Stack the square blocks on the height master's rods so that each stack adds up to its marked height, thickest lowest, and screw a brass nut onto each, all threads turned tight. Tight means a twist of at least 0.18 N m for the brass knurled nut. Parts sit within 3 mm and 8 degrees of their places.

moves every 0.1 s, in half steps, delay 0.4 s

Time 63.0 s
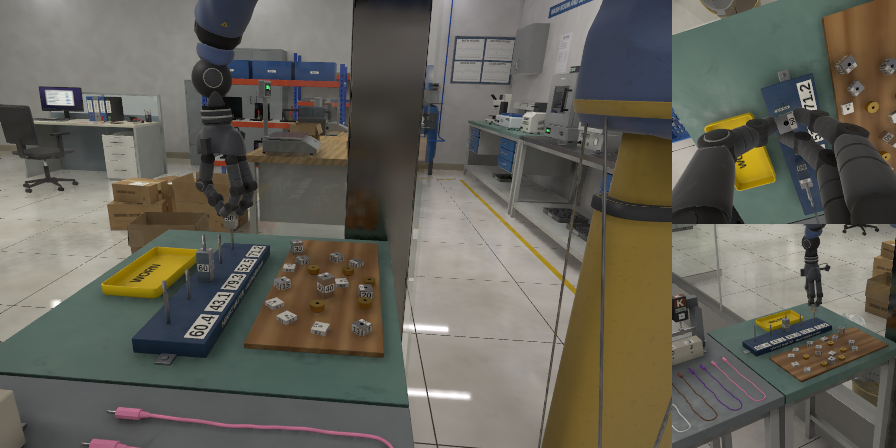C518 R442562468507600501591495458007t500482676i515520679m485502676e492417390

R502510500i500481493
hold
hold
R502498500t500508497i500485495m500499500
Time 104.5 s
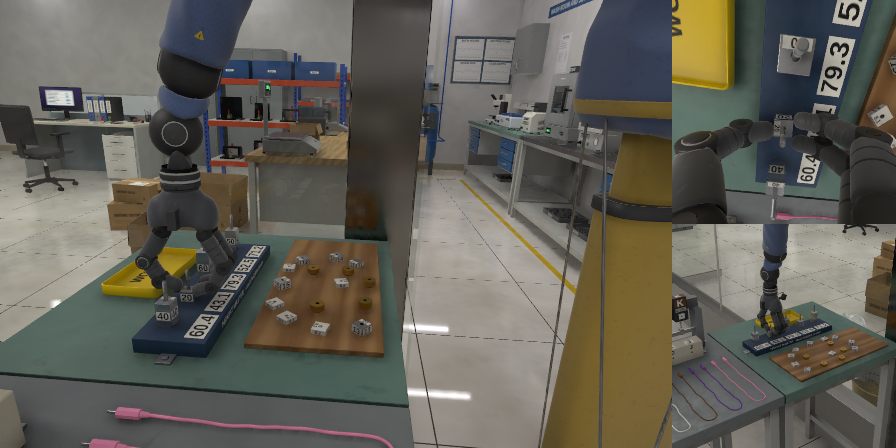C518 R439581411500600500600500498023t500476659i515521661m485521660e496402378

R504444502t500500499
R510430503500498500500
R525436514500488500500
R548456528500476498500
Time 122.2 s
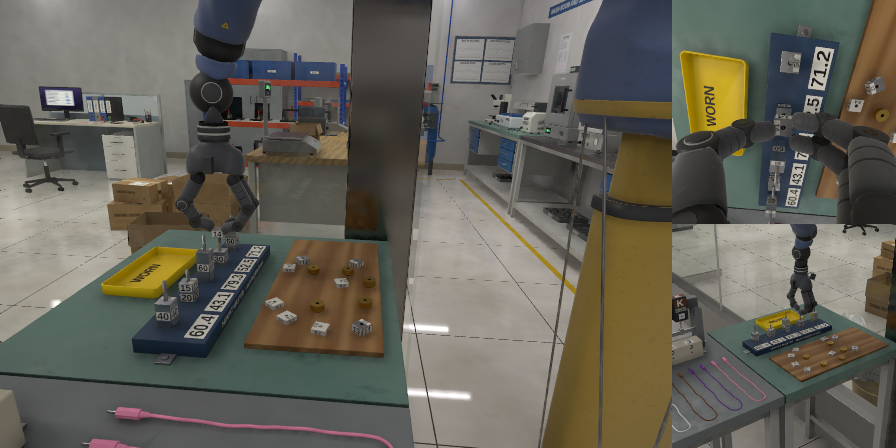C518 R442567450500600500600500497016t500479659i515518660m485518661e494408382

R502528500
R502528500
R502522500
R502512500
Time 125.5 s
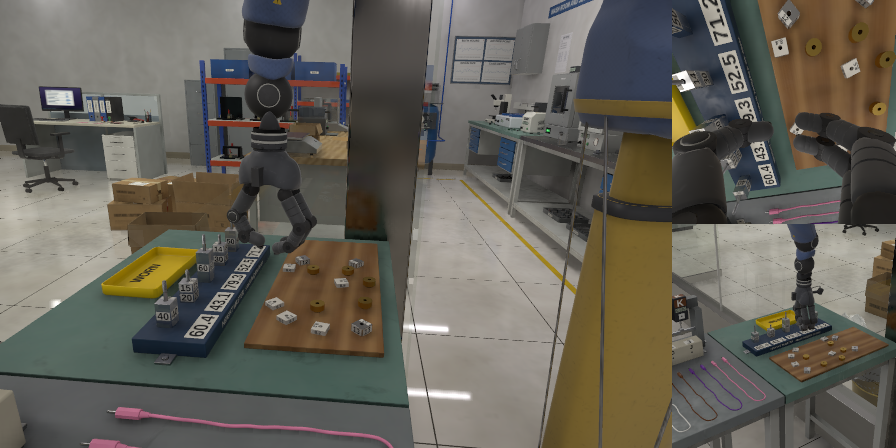C518 R474567424500600500593500463024t500476658i515522660m485523661e501388370

R586522437500528498500
R575522446500524500500
R556520459498516500500
R536516475498510498500
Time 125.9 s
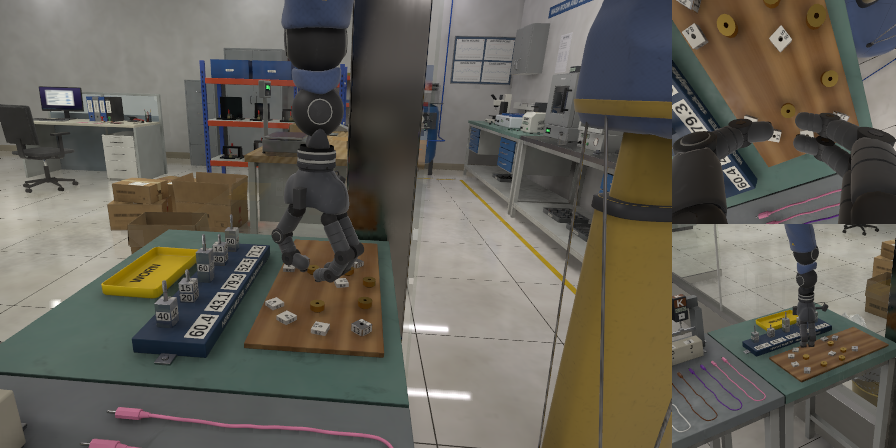C518 R494572409499600500582501443024t500476658i515522660m485523661e503383369

R519510490
R508504499500502500500
hold
hold
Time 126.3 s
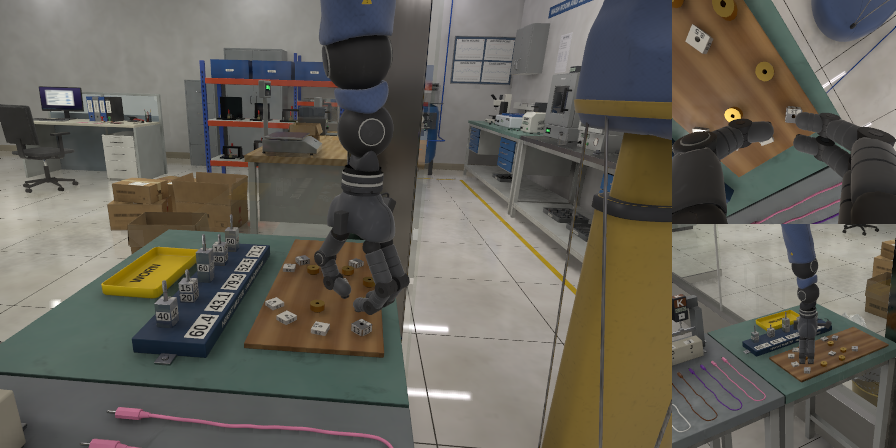C518 R509577396499600500571501430024t500476658i515522660m485523661e503384369

hold
hold
hold
R500498504
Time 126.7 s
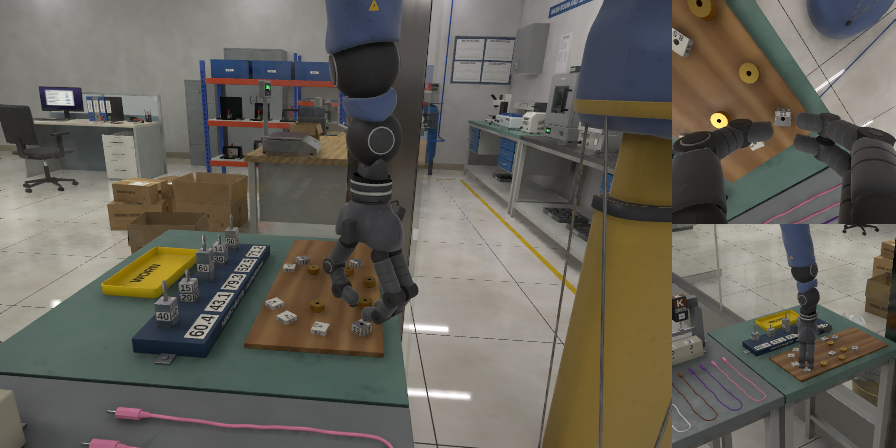C518 R512579395500600500569500428024t500476658i515522660m485523661e502385370

hold
R502498504
hold
hold
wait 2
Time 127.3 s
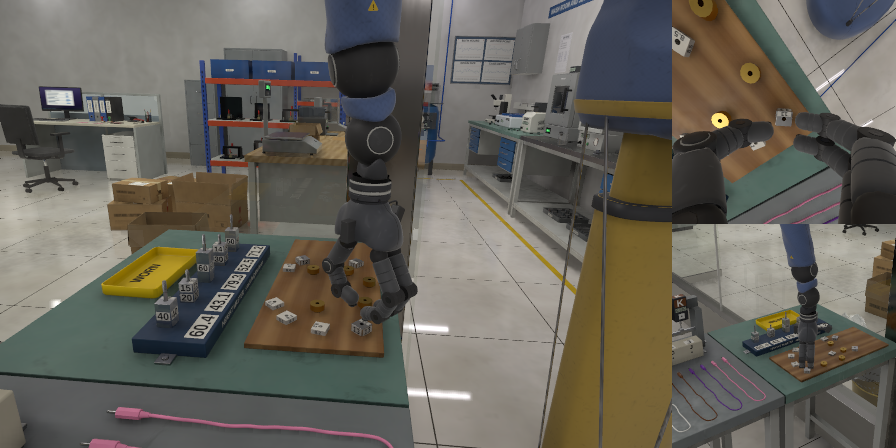C518 R511579395500600500569500428024t500476658i515522660m485523661e502385370

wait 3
R502508502
R504518502
R504524502
R500522502
R500518502
R502512500t500504500i500496500m500495499
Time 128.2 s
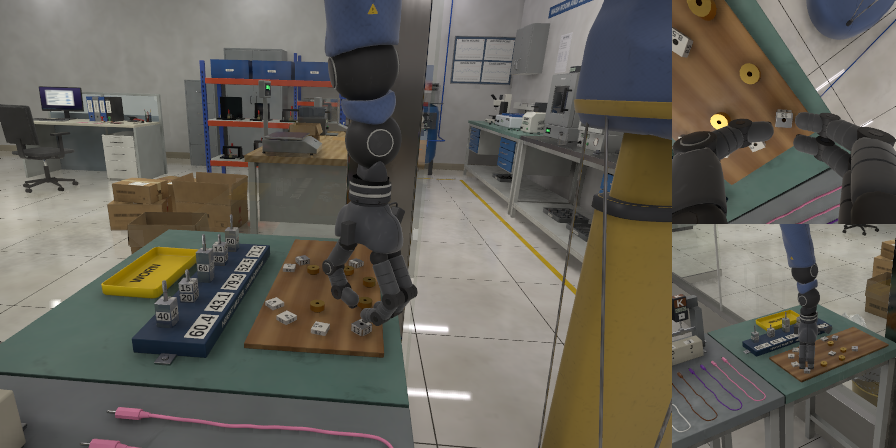C518 R512580395500600500569500428024t500476658i515522660m485523661e502386370

R504504500t500505500i500495500m500494499
Ri500495500
Rt500503500i500495500m500495500
Rt500500499i500499499m500499499
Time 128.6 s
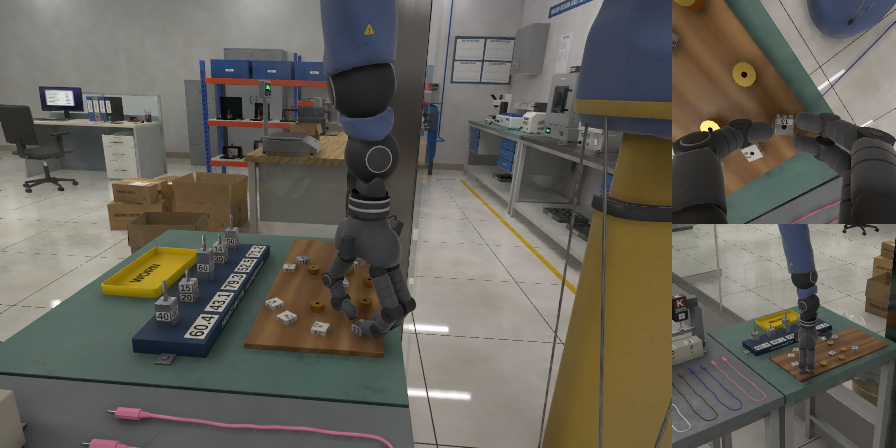C518 R511585395500600500569500428024t500476658i515522660m485523661e500391372

Rt500504497i500496498m500496498
Rt500507495i500494496m500494496
Rt500508495
Rt500510495i500492496m500492496
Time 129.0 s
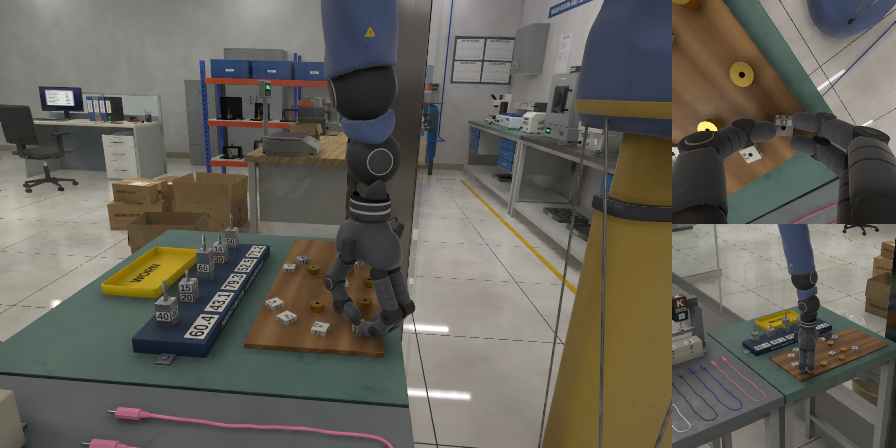C518 R512586395500600500569500428017t500479659i515518661m485518661e499392372

R502498502m500492497
hold
hold
R500486504
R497472508500498500500
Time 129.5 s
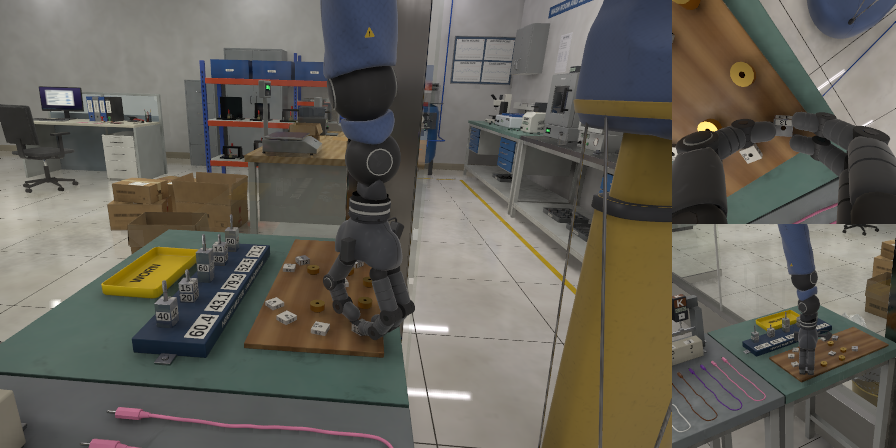C518 R512586395500600500569500428017t500479658i515518660m485518660e499392372

R482458525500492500500
R462450545500486500500
R440448567498480500500
R427454582498476500500
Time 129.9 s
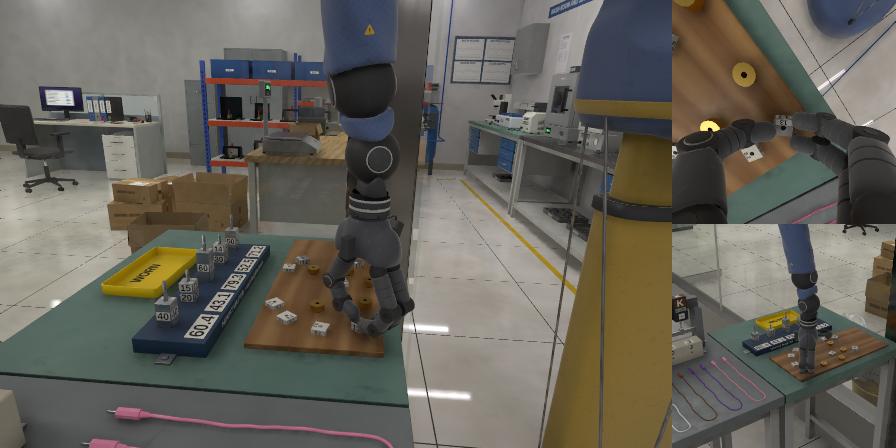C518 R511584395500600500570500428016t500479659i515518660m485518660e500391372

R420460590500474500500e499510494
R416462591500474500500
R416464591500474500500
R418468591500472502500
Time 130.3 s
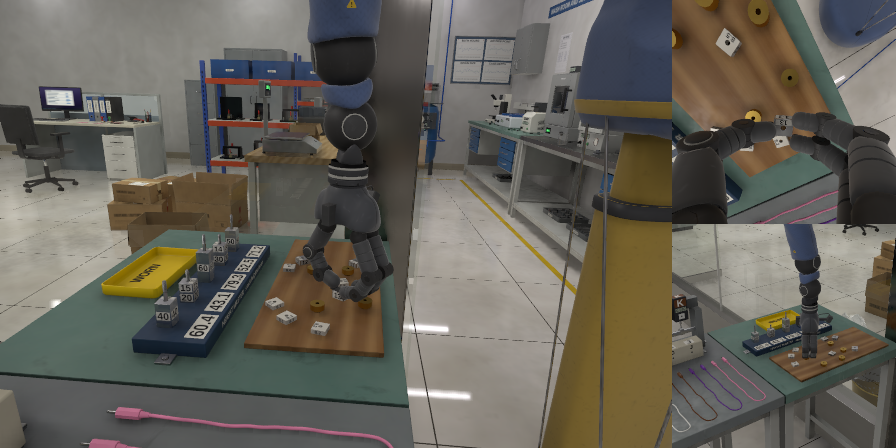C518 R502574406500600500577500437016t500479659i515518660m485518660e502384370

R420472594500472502500
R418472593500472502500
R418474593500472500500
R416476593500474502500
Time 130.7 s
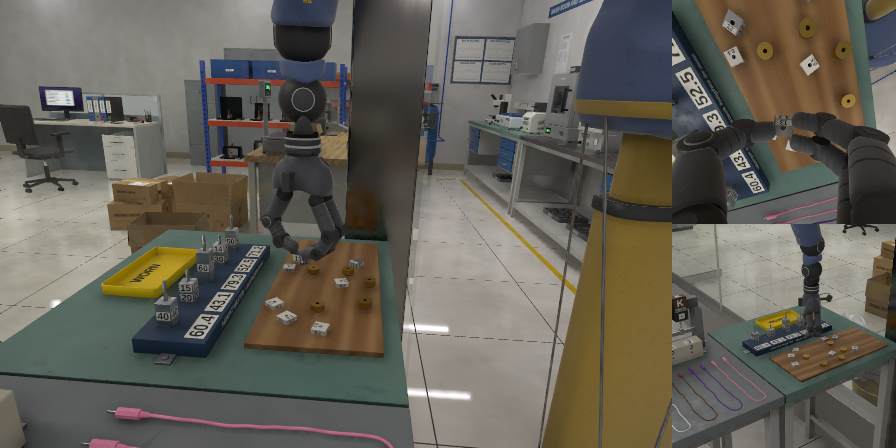C518 R483567425501600500589499453016t500479659i515518660m485518660e502386369

R418480591500474502500
R420482590500472502500
R429486582500476502500
R440492569500480502500
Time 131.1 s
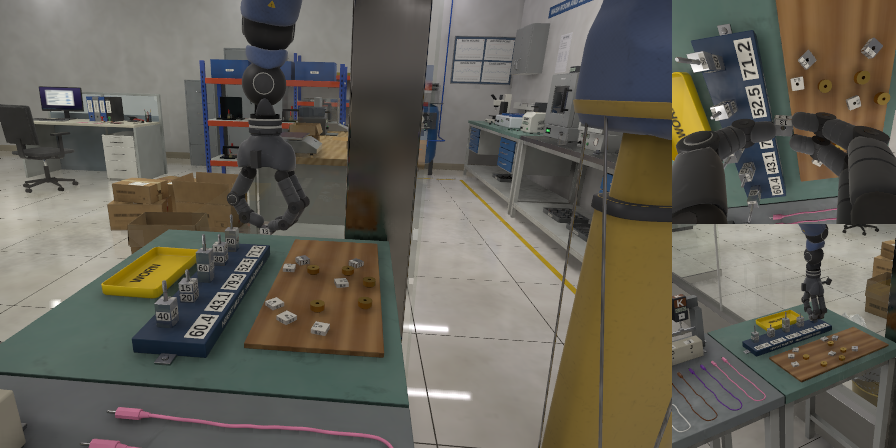C518 R465562445501600500596499473016t500479659i515518660m485518660e498394374

R460498547500486502500
R478502526500492502500
R491500509
R500498502
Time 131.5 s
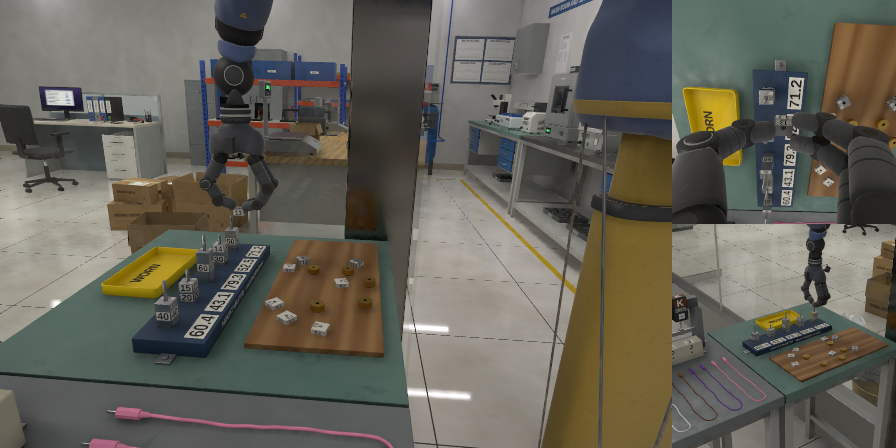C518 R447559465501600500600499494016t500479659i515518660m485518660e493411385

hold
R502498498500500502500
hold
hold
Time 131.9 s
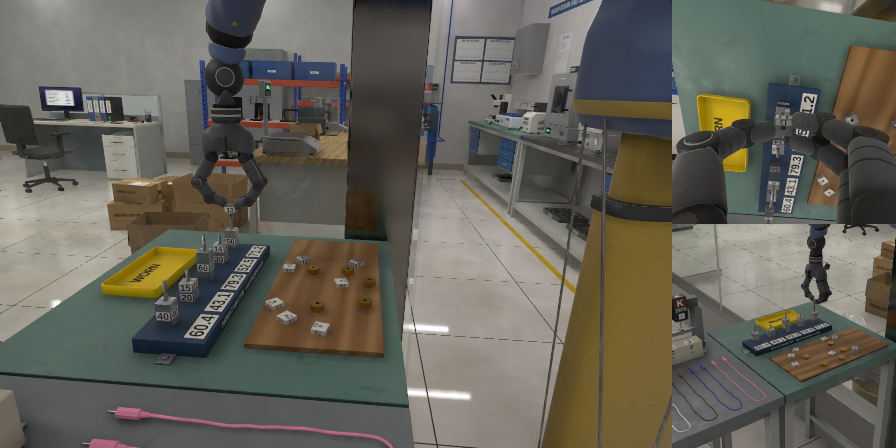C518 R444559469501600500600499497016t500479659i515518660m485518660e492416388

R502498498
R502500496
hold
R502498498
hold
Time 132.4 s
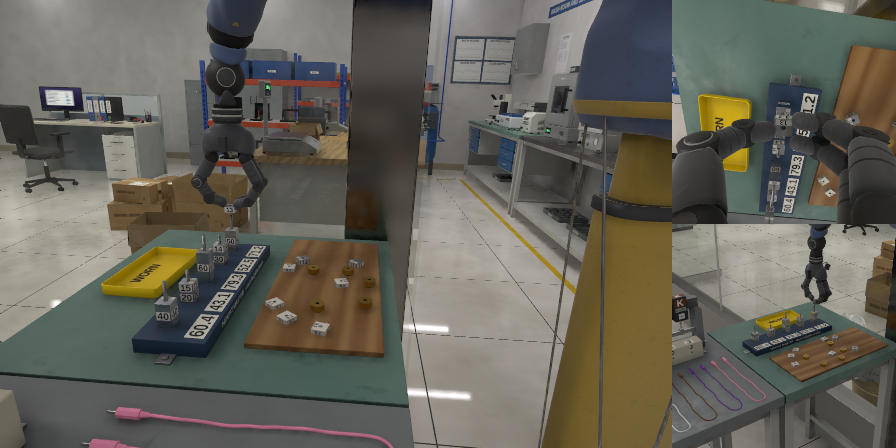C518 R444559469500600500600500497016t500479659i515518660m485518660e492416388

hold
hold
hold
hold
R502496498
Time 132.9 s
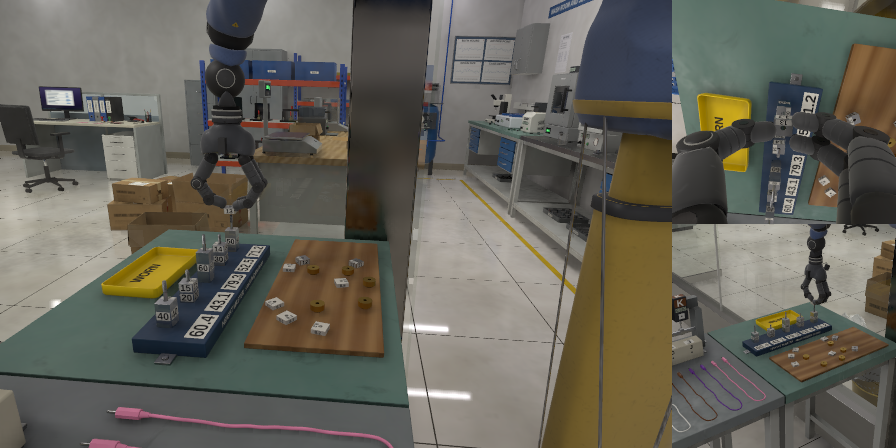C518 R443560469500600500600500497016t500479659i515518660m485518660e492416388

R504496496
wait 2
R502496500
hold
R502498500
R502498502
R502498502
R502498502
R502500500
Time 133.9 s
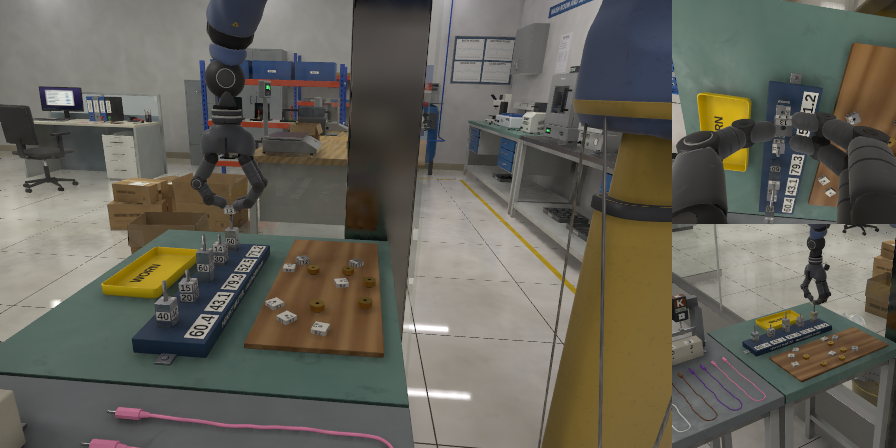C518 R444560468500600500600500497016t500479659i515518660m485518660e492415388

R502500500
R502502500
R504502500
R504504500
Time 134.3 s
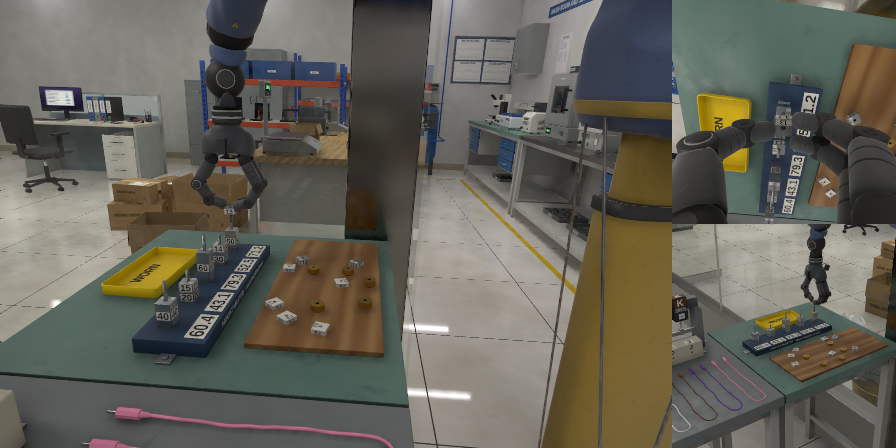C518 R443560469500600500600500497016t500479659i515518660m485518660e492416388

R502504500
hold
hold
hold
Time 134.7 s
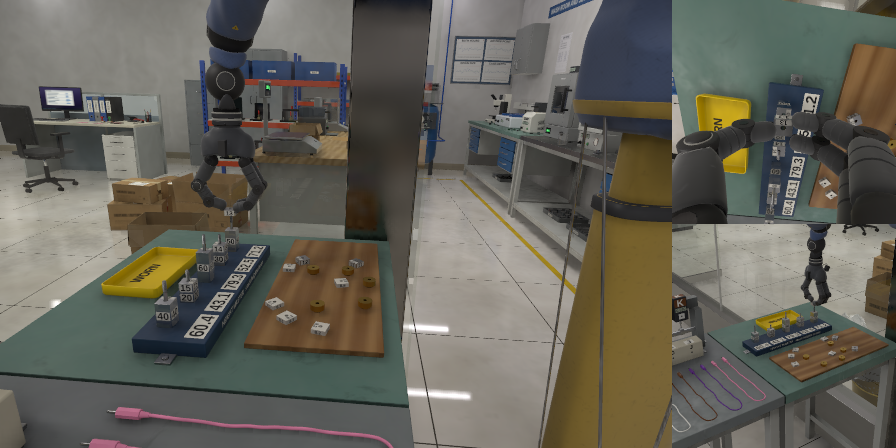C518 R443561469500600500600500497016t500479659i515518660m485518660e492416389

R502506500
R502518500
R502526500
R502528500
R500520500
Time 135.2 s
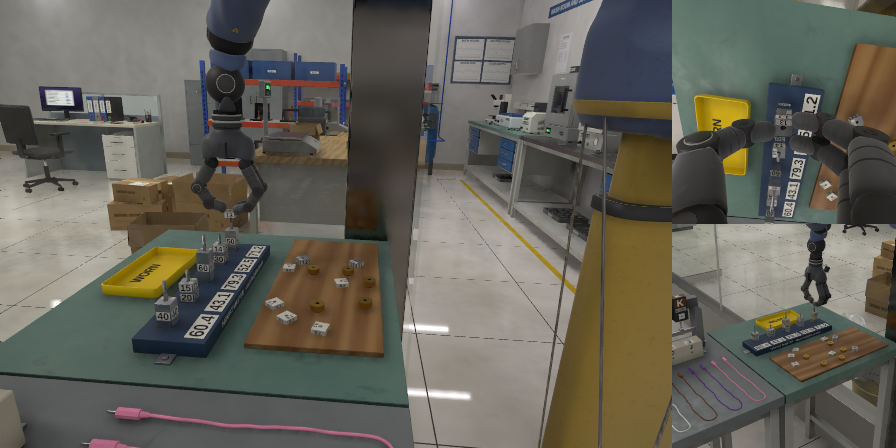C518 R443562469500600500600500497016t500479659i515518660m485518660e492417389

R500510500
R502502500
hold
hold
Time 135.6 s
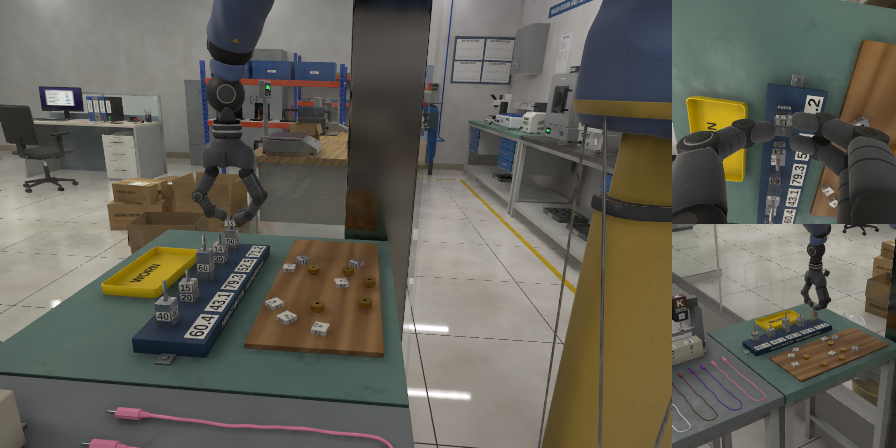C518 R443568469500600500600500497016t500479659i515518660m485518660e492420391

Rt500507497i500494498m500493497
Rt500502499i500498499m500498499
Rt500499500i500501500m500501500
Rt500498500i500502500m500502500
Rt500496500i500504500m500504500
hold
Rm500503500
hold
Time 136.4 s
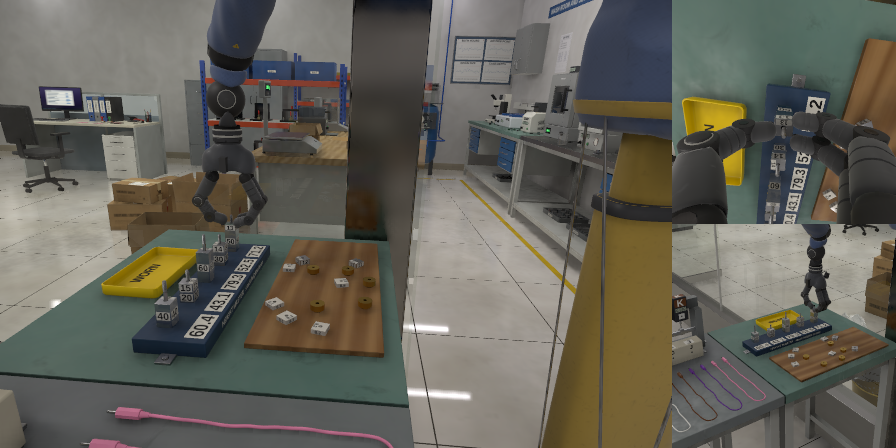C518 R443570469500600500600500497017t500479659i515519660m485519661e491421391

hold
R502486498
R502472498m500500499
R506456499500498500500
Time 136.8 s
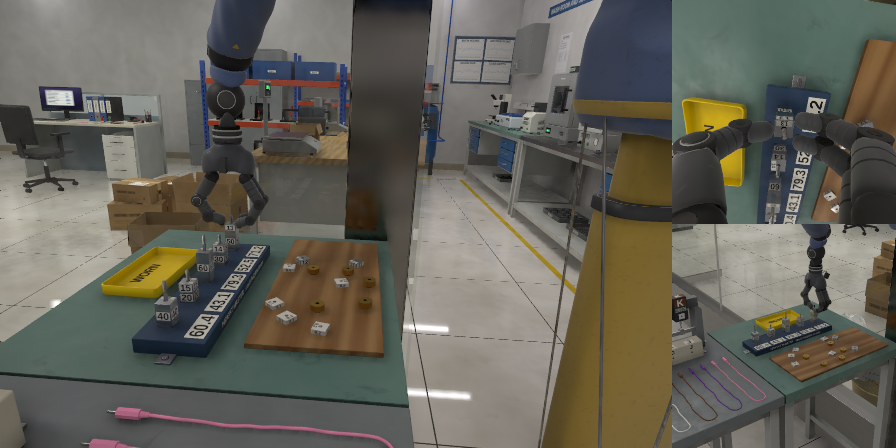C518 R443570469500600500600500497024t500476659i515522661m485523661e491421391

R516448497500494500500
R541460495500486500500
R565486489500476500500t500501500
R588514485500468500500
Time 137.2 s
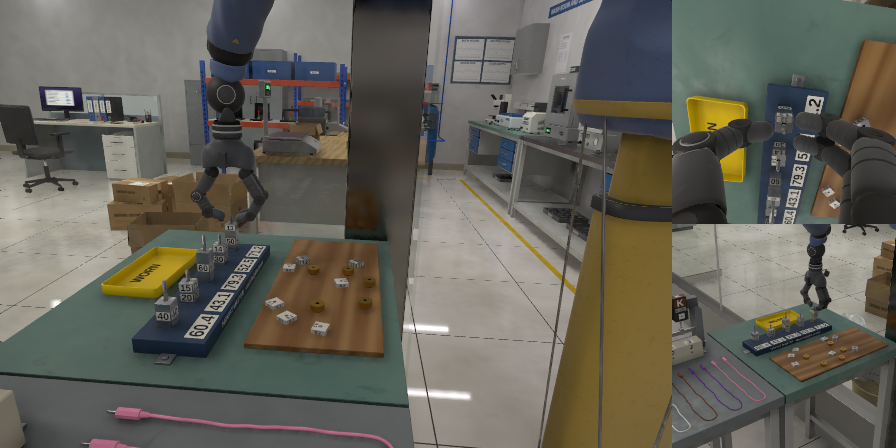C518 R443566469500600500600500498025t500475659i515522661m485523660e492419391

R602534483500462500500
R606546483500460500500
R602554484502462498500
R588554485502466498500
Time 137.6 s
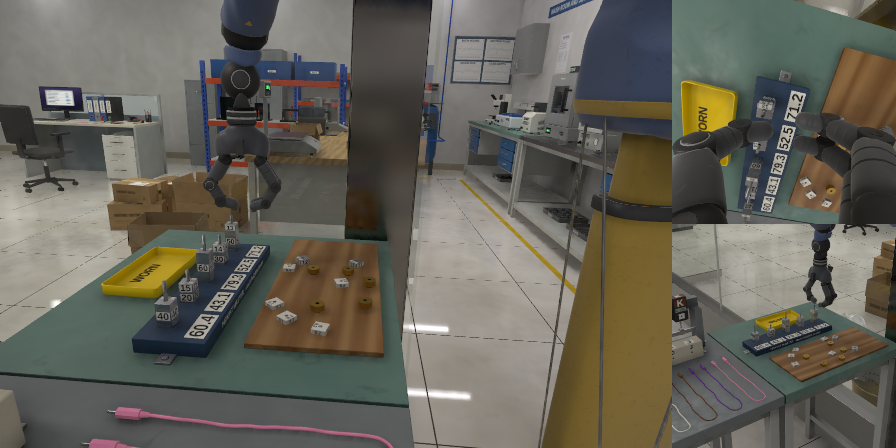C518 R456562467499600500599501514024t500476659i515522661m485523660e493411385

R569546488500474498500
R545534492500484498500
R524522496500492500500
R510510499500496500500
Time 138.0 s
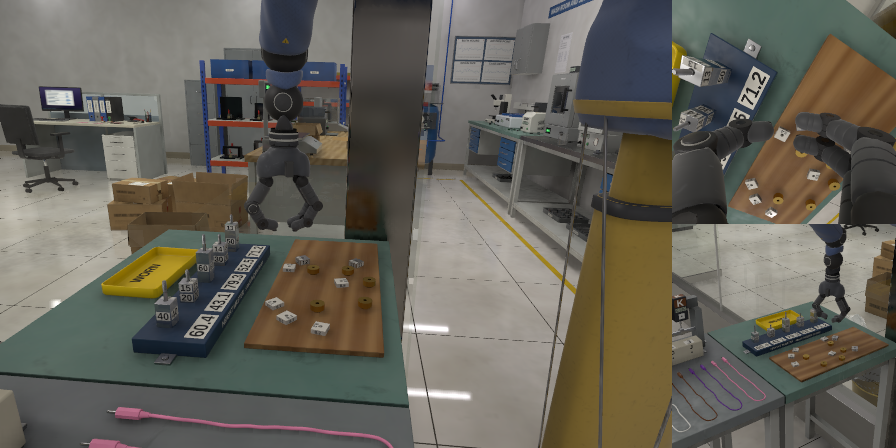C518 R475572464499600500592501539024t500476659i515522661m485523660e493411384

hold
hold
hold
hold
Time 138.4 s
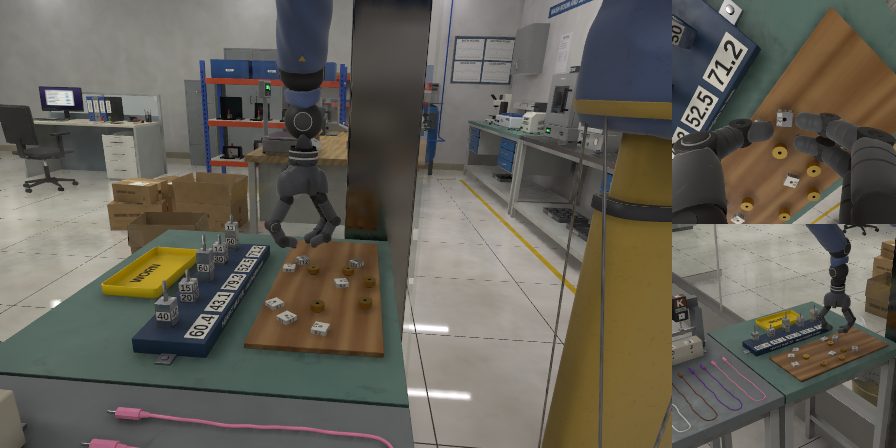C518 R483579462500600500587500549024t500476659i515522661m485523660e493414385

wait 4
R504508500
R504518498
R504524498
R502524500
R502518500
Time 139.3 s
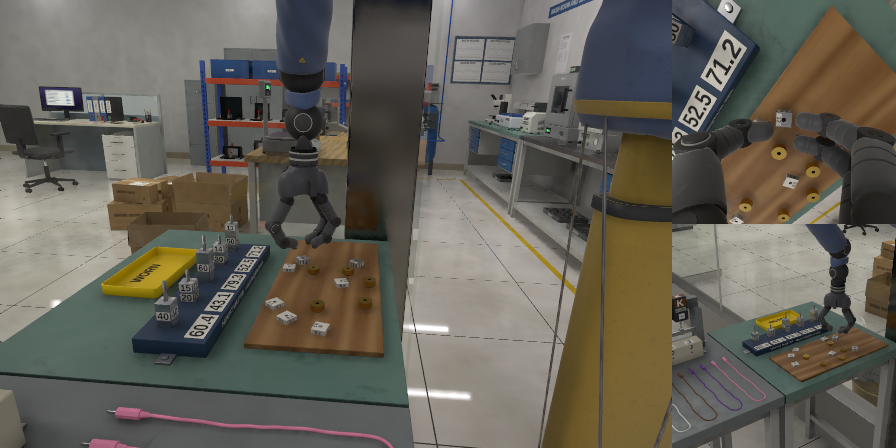C518 R483579462500600500587500549024t500476659i515522661m485523660e493414386

R502512500t500504500i500495499m500496500
Rt500505500m500495500
R502500500i500495500
Rt500503500i500495500m500495500
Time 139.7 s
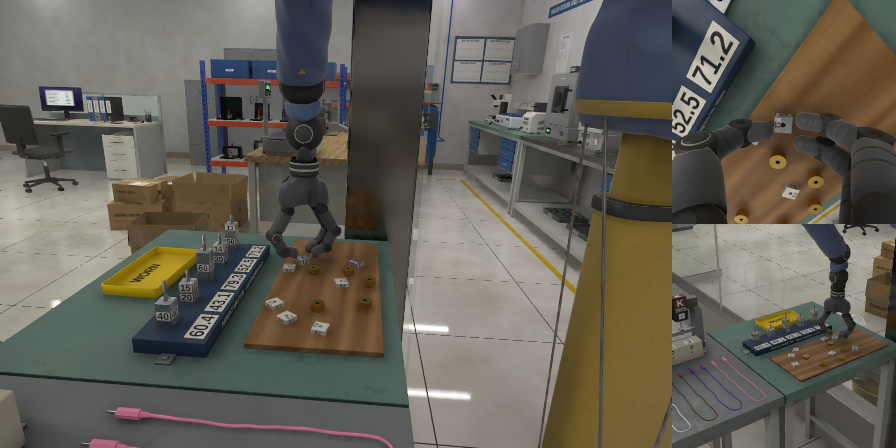C518 R483585462500600500587500549024t500476659i515522661m485523660e492417387

Rt500500499i500499499m500499499
Rt500504497i500496497m500497498
Rt500507495i500494496m500494497
Rt500508495i500493496m500494497
Rt500509495i500492496m500493497
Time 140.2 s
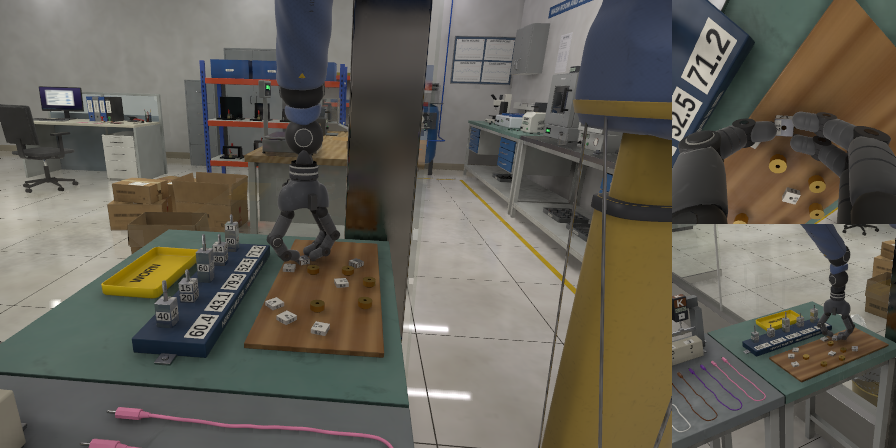C518 R483586462500600500587500549017t500479659i515518661m485519660e492419388

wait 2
R502486498
R499472494
R484458475500506500500
R470450449500512500500
